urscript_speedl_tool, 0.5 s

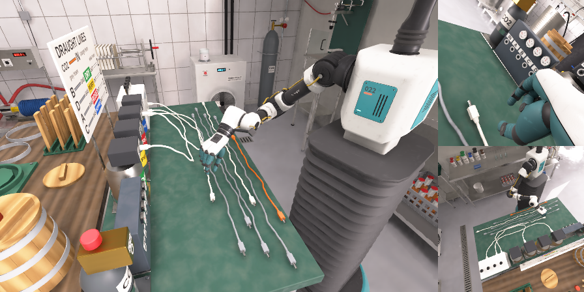R -33 538 639, -19 96 -22, -60 -30 -75, 15, tips 15 25 125, 15 68 125, 6 43 74, -10 40 66, -22 39 59. Base. Camera 1444, 0 56 83, 100 1 0

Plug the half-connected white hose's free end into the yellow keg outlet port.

speedl(in_tool([-0.001, -0.002, 0.016, 0.05, 0.32, 0.60]), a=5)
rq_move(215)
set_thumb([0.000, 0.000, 0.000])
set_index([0.000, 0.000, 0.000])
set_middle([0.000, 0.000, 0.000])
set_ring([0.000, 0.000, 0.000])
set_little([0.000, 0.000, 0.000])
set_base([0.000, 0.000, 0.000])
